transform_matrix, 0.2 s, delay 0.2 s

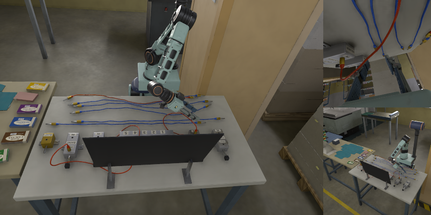R 405 188 1011, 2 81 -59, -100 2 -2, 58. Base. Camera 1202 -153 1809, -72 14 -68, 11 99 9
matrix: 0.005 -1.000 0.024 0.405 -0.590 0.016 0.807 0.188 -0.807 -0.019 -0.590 1.011; gripper: 0.058
base: 0.000 0.000 0.000

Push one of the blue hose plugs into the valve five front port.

matrix: -0.013 -1.000 0.023 0.404 -0.574 0.026 0.818 0.188 -0.819 -0.002 -0.574 1.003
